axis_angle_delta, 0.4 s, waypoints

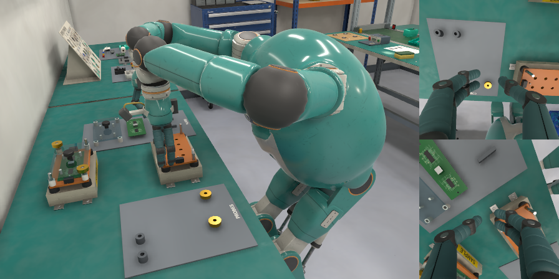R 452 -141 918, -3 0 -100, -87 50 2, 21, tips 0 -21 146, 12 17 147, -12 17 147. L 459 195 950, 0 0 -100, 1 -100 0, 31, tips 0 25 146, 12 -23 147, -12 -24 147. Base. Camera 520 891 1347, -21 -86 -46, -96 26 -5

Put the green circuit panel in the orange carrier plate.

right position: 1.5 -4.9 0.0; rotation: -0.03 0.03 -1.00 11.1; gripper: 1.4; thumb: 0.0 0.4 0.0; index: 0.0 0.0 0.0; middle: 0.0 0.0 0.0
left position: 0.0 -0.1 0.0; gripper: 3.2; thumb: 0.0 0.0 0.0; index: 0.0 0.0 0.0; middle: 0.0 0.0 0.0
base: 0.0 0.0 0.0
